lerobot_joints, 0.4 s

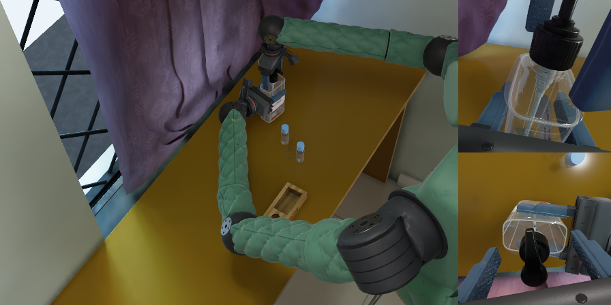R joints 56 26 -63 77 57 -92 16, 895 -130 199, 0 0 -100, -45 89 0, 86. L joints 41 10 -53 57 -60 46 -92, 897 -146 125, 15 -97 -21, -99 -16 0, 49. Torso joints 880. Base. Camera -254 763 1860, 49 -30 -82, -58 -81 -5
{"right_j1.pos": 56.0, "right_j2.pos": 25.5, "right_j3.pos": -62.7, "right_j4.pos": 76.8, "right_j5.pos": 57.5, "right_j6.pos": -92.4, "right_j7.pos": 16.3, "right_grip.pos": 78, "left_j1.pos": 41.1, "left_j2.pos": 10.5, "left_j3.pos": -52.9, "left_j4.pos": 56.8, "left_j5.pos": -59.5, "left_j6.pos": 45.7, "left_j7.pos": -92.3, "left_grip.pos": 45, "t1.pos": 880.4, "forward.pos": 0.0, "left.pos": 0.0, "turn_left.pos": 0.0}

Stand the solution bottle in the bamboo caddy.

{"right_j1.pos": 60.0, "right_j2.pos": 27.1, "right_j3.pos": -69.5, "right_j4.pos": 76.6, "right_j5.pos": 62.7, "right_j6.pos": -89.1, "right_j7.pos": -33.4, "right_grip.pos": 78, "left_j1.pos": 41.2, "left_j2.pos": 10.6, "left_j3.pos": -53.0, "left_j4.pos": 56.9, "left_j5.pos": -59.6, "left_j6.pos": 45.6, "left_j7.pos": -92.1, "left_grip.pos": 36, "t1.pos": 879.3, "forward.pos": 0.0, "left.pos": 0.0, "turn_left.pos": 0.0}
